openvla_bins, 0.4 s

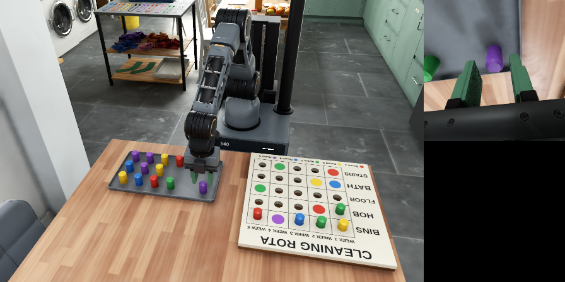R -26 110 992, 1 81 59, 98 10 -15, 38. Base. Camera 1665, -1 -81 -59

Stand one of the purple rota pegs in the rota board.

128 142 138 128 128 128 102 128 128 128
